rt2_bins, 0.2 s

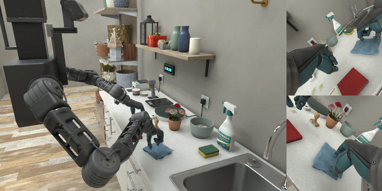R 525 -158 961, 1 1 -100, 95 30 1, 20, tips 15 22 125, 15 72 125, 6 43 75, -10 40 67. L 513 52 1027, 17 -6 -98, -93 33 -18, 5, tips 15 -37 125, 21 -57 126, 4 -57 126, -13 -57 122. Base. Camera 134 -1006 1571, 34 88 -33, 93 -36 0

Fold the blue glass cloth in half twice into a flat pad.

0 128 128 116 128 128 128 201 128 128 128 128 128 128 128 128 128 128 128 128 128 128 128 128 128 128 243 128 128 128 128 128 128 128 128 128 128 128 128 128 128 128
